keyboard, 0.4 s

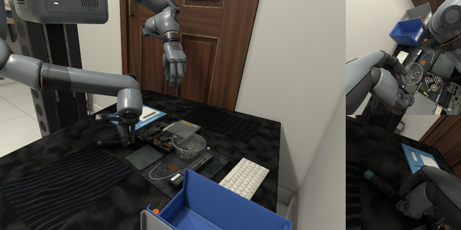R -150 444 660, 1 100 0, -24 0 97, 9, tips 16 34 123, 25 60 125, 6 58 125, -13 51 120. L 9 221 743, 0 100 2, -39 -1 92, 44, tips 16 -16 123, 26 -77 124, 6 -77 124, -13 -40 66. Base. Camera 960, 3 44 90, 100 -7 0

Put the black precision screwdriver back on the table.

R> r1 z6 thumb 1 -5 0 index 0 6 0 middle 0 5 0 ring 0 5 0
